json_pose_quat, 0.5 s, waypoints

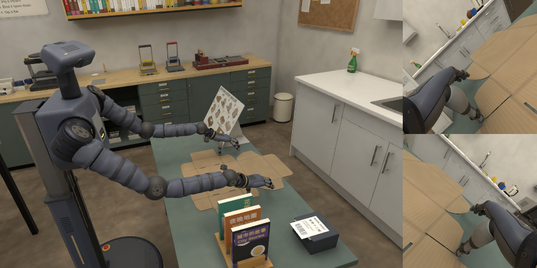R 776 -180 831, 32 7 -94, 92 20 33, 96, tips 14 -11 123, 21 106 124, 4 106 125, -13 107 122, -28 104 102. L 752 201 828, 27 -5 -96, -94 18 -28, 96, tips 14 11 123, 21 -106 124, 4 -106 125, -13 -107 122, -28 -104 102. Base. Camera 357 -1071 1664, 16 87 -47, 97 -21 -6
{"right": {"position": [0.776, -0.180, 0.831], "rotation": [0.105, 0.620, 0.767, 0.129], "gripper": 0.096, "thumb": [0.014, -0.011, 0.123], "index": [0.021, 0.106, 0.124], "middle": [0.004, 0.106, 0.125], "ring": [-0.013, 0.107, 0.122], "little": [-0.028, 0.104, 0.102]}, "left": {"position": [0.752, 0.201, 0.828], "rotation": [0.090, -0.630, 0.763, -0.109], "gripper": 0.096, "thumb": [0.014, 0.011, 0.123], "index": [0.021, -0.106, 0.124], "middle": [0.004, -0.106, 0.125], "ring": [-0.013, -0.107, 0.122], "little": [-0.028, -0.104, 0.102]}, "base": [0.000, 0.000, 0.000]}

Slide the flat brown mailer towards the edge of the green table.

{"right": {"position": [0.689, -0.174, 0.826], "rotation": [0.078, 0.621, 0.774, 0.097], "thumb": [0.016, -0.013, 0.123]}, "left": {"position": [0.665, 0.208, 0.824], "rotation": [0.072, -0.635, 0.764, -0.086], "thumb": [0.016, 0.013, 0.122]}, "base": [0.000, 0.000, 0.001]}
